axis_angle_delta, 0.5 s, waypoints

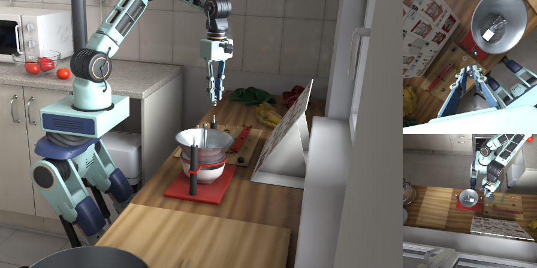R 464 32 254, 1 0 -100, -57 -82 -1, 19. Base. Camera 794 -1444 663, -23 91 -34, 97 26 3

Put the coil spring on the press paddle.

position: 0.9 -15.9 4.0; rotation: -0.03 0.00 1.00 14.7; gripper: 1.4
base: 0.0 0.0 0.0
